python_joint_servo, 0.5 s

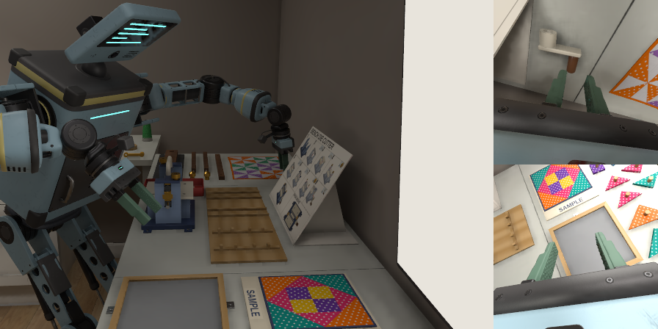R joints 132 78 -105 129 -119 53 46, 518 -317 204, 69 18 -70, 26 -97 0, 60. L joints 132 69 -120 82 91 -71 50, 524 553 85, 10 10 -99, -62 78 2, 29. Torso joints 409. Base. Camera 1049 -1049 554, -38 89 -26, 92 40 2
right.servo_j([2.307, 1.369, -1.839, 2.255, -2.069, 0.923, 0.807])
right.gripper.move(0.060)
left.servo_j([2.303, 1.211, -2.099, 1.427, 1.584, -1.234, 0.877])
left.gripper.move(0.029)
torso.move(0.409)
base.move(0.000, 0.000, 0.000)

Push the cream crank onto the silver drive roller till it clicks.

right.servo_j([2.306, 1.368, -1.840, 2.254, -2.070, 0.923, 0.807])
left.servo_j([2.256, 1.191, -2.095, 1.402, 1.594, -1.196, 0.893])
